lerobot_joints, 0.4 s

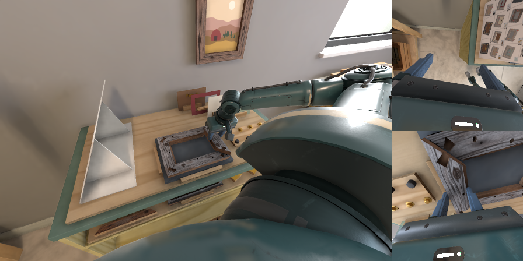R joints 66 96 -87 121 69 -60 -124, 357 -446 72, 27 -7 -96, 41 91 5, 42. L joints 112 35 -79 59 97 -99 -6, 596 253 416, 29 -19 -94, -56 -83 -1, 110. Torso joints 448. Base. Head -45 42. Camera 88 -59 522, 52 -53 -67, -71 -71 0
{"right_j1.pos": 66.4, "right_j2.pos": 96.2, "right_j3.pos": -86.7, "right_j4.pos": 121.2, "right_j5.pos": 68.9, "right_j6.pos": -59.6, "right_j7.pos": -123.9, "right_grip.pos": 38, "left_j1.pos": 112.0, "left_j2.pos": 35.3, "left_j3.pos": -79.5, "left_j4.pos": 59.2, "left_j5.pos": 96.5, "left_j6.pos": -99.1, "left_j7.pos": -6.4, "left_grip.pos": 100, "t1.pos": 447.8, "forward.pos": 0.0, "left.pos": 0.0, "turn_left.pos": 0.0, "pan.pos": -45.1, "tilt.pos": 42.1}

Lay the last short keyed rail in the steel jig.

{"right_j1.pos": 66.2, "right_j2.pos": 95.9, "right_j3.pos": -86.8, "right_j4.pos": 120.5, "right_j5.pos": 69.3, "right_j6.pos": -59.8, "right_j7.pos": -124.4, "right_grip.pos": 29, "left_j1.pos": 112.0, "left_j2.pos": 35.3, "left_j3.pos": -79.5, "left_j4.pos": 59.2, "left_j5.pos": 96.5, "left_j6.pos": -99.0, "left_j7.pos": -6.4, "left_grip.pos": 100, "t1.pos": 447.8, "forward.pos": 0.0, "left.pos": 0.1, "turn_left.pos": 0.0, "pan.pos": -44.9, "tilt.pos": 42.1}
